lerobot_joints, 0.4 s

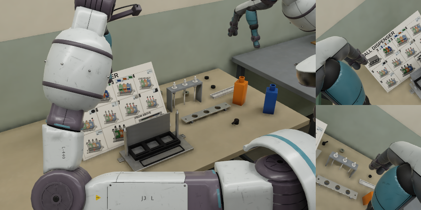R joints 129 38 -50 114 73 -116 63, 660 -123 1230, 0 0 -100, 100 0 0, 119, tips 21 -13 152, 30 130 154, 6 130 155. L joints 114 66 -23 110 80 -115 30, 597 450 1260, 0 0 -100, -100 0 0, 119, tips 21 14 152, 30 -130 154, 6 -130 154. Torso joints 317. Base. Camera -283 681 1671, 77 -36 -52, -44 -90 -2
{"right_j1.pos": 129.0, "right_j2.pos": 38.2, "right_j3.pos": -49.9, "right_j4.pos": 113.8, "right_j5.pos": 72.6, "right_j6.pos": -115.7, "right_j7.pos": 62.7, "right_grip.pos": 100, "right_thumb_x.pos": 21.3, "right_thumb_y.pos": -13.5, "right_thumb_z.pos": 151.9, "right_index_x.pos": 29.9, "right_index_y.pos": 129.6, "right_index_z.pos": 153.6, "right_middle_x.pos": 5.7, "right_middle_y.pos": 130.2, "right_middle_z.pos": 154.5, "left_j1.pos": 113.7, "left_j2.pos": 66.3, "left_j3.pos": -23.4, "left_j4.pos": 109.5, "left_j5.pos": 79.6, "left_j6.pos": -115.2, "left_j7.pos": 30.3, "left_grip.pos": 100, "left_thumb_x.pos": 21.4, "left_thumb_y.pos": 13.5, "left_thumb_z.pos": 151.9, "left_index_x.pos": 29.9, "left_index_y.pos": -129.6, "left_index_z.pos": 153.6, "left_middle_x.pos": 5.8, "left_middle_y.pos": -130.1, "left_middle_z.pos": 154.5, "t1.pos": 317.3, "forward.pos": 0.0, "left.pos": 0.0, "turn_left.pos": 0.0}

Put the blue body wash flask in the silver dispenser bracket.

{"right_j1.pos": 129.1, "right_j2.pos": 38.5, "right_j3.pos": -49.7, "right_j4.pos": 114.0, "right_j5.pos": 72.9, "right_j6.pos": -115.8, "right_j7.pos": 62.8, "right_grip.pos": 100, "right_thumb_x.pos": 21.3, "right_thumb_y.pos": -13.4, "right_thumb_z.pos": 152.0, "right_index_x.pos": 30.0, "right_index_y.pos": 129.5, "right_index_z.pos": 153.6, "right_middle_x.pos": 5.7, "right_middle_y.pos": 130.2, "right_middle_z.pos": 154.5, "left_j1.pos": 114.0, "left_j2.pos": 66.2, "left_j3.pos": -23.4, "left_j4.pos": 109.8, "left_j5.pos": 79.8, "left_j6.pos": -115.5, "left_j7.pos": 30.7, "left_grip.pos": 100, "left_thumb_x.pos": 21.4, "left_thumb_y.pos": 13.5, "left_thumb_z.pos": 151.9, "left_index_x.pos": 29.9, "left_index_y.pos": -129.6, "left_index_z.pos": 153.6, "left_middle_x.pos": 5.8, "left_middle_y.pos": -130.1, "left_middle_z.pos": 154.5, "t1.pos": 317.3, "forward.pos": 68.5, "left.pos": 48.2, "turn_left.pos": 0.0}
